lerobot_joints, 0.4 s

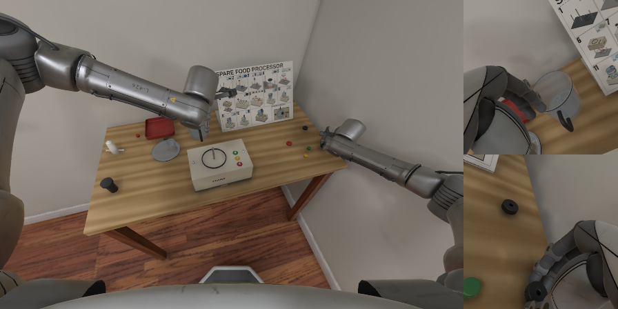R joints 36 56 -56 80 30 -47 66, 716 -460 19, 1 -1 -100, 95 -30 1, 19, tips 15 31 134, 25 66 135, 6 66 136, -11 43 64. L joints 92 47 -100 119 53 -83 123, 639 102 243, 0 0 -100, -92 -39 0, 71, tips 11 -7 134, 26 -94 136, 7 -95 135, -11 -43 71. Torso joints 834. Base. Head 0 52. Camera 132 -2 686, 62 0 -79, 0 -100 0
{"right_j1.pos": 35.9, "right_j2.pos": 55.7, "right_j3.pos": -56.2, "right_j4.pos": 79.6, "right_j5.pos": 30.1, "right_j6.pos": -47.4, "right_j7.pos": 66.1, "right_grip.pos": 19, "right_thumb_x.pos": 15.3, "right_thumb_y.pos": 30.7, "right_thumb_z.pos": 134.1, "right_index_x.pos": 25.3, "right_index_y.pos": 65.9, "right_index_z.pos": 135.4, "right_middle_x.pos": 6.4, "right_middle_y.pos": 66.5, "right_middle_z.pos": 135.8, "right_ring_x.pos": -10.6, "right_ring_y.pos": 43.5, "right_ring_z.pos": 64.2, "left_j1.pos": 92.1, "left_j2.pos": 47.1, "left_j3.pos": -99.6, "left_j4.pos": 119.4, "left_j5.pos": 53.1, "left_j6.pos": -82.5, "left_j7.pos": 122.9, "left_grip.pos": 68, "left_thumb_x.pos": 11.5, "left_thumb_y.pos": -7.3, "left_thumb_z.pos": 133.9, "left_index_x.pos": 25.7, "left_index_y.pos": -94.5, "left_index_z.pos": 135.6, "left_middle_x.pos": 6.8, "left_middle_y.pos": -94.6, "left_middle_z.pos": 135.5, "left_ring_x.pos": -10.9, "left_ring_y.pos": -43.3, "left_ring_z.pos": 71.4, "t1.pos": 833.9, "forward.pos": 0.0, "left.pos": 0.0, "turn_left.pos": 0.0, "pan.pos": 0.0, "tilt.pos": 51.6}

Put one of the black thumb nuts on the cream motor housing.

{"right_j1.pos": 36.1, "right_j2.pos": 57.2, "right_j3.pos": -55.7, "right_j4.pos": 93.0, "right_j5.pos": 28.0, "right_j6.pos": -55.9, "right_j7.pos": 68.9, "right_grip.pos": 4, "right_thumb_x.pos": 15.8, "right_thumb_y.pos": 41.2, "right_thumb_z.pos": 131.2, "right_index_x.pos": 24.7, "right_index_y.pos": 61.7, "right_index_z.pos": 133.4, "right_middle_x.pos": 6.6, "right_middle_y.pos": 60.5, "right_middle_z.pos": 133.3, "right_ring_x.pos": -10.6, "right_ring_y.pos": 44.9, "right_ring_z.pos": 61.3, "left_j1.pos": 92.0, "left_j2.pos": 47.1, "left_j3.pos": -99.6, "left_j4.pos": 119.4, "left_j5.pos": 52.9, "left_j6.pos": -82.5, "left_j7.pos": 123.0, "left_grip.pos": 68, "left_thumb_x.pos": 11.3, "left_thumb_y.pos": -7.4, "left_thumb_z.pos": 133.9, "left_index_x.pos": 25.7, "left_index_y.pos": -93.7, "left_index_z.pos": 135.6, "left_middle_x.pos": 6.7, "left_middle_y.pos": -94.2, "left_middle_z.pos": 135.6, "left_ring_x.pos": -10.9, "left_ring_y.pos": -43.8, "left_ring_z.pos": 71.5, "t1.pos": 835.0, "forward.pos": 0.0, "left.pos": 0.0, "turn_left.pos": 0.0, "pan.pos": 0.1, "tilt.pos": 51.6}
